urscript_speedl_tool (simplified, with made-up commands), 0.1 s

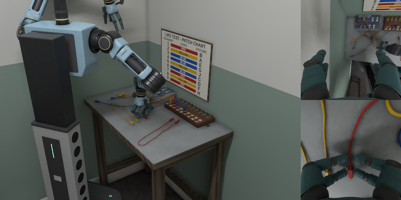R -61 854 1566, 2 100 -4, 81 0 59, 13, tips 19 -14 109, 19 15 109, -19 15 109, -19 -15 109. L -221 353 1786, 9 96 27, 59 17 -79, 112, tips 19 66 131, 19 -66 131, -19 -66 131, -19 66 131. Base. Camera 853, -1 43 90, 100 2 0

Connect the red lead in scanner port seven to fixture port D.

right: speedl(in_tool([0.000, 0.000, 0.000, 0.00, 0.00, 0.00]), a=5)
right: rq_move(246)
right: set_thumb([0.000, 0.015, 0.000])
right: set_index([0.000, -0.015, 0.000])
right: set_middle([0.000, -0.015, 0.000])
right: set_ring([0.000, 0.015, 0.000])
left: speedl(in_tool([0.000, 0.000, 0.000, 0.00, 0.00, 0.00]), a=5)
left: rq_move(0)
left: set_thumb([0.000, 0.000, 0.000])
left: set_index([0.000, 0.000, 0.000])
left: set_middle([0.000, 0.000, 0.000])
left: set_ring([0.000, 0.000, 0.000])
set_base([0.000, 0.000, 0.00])
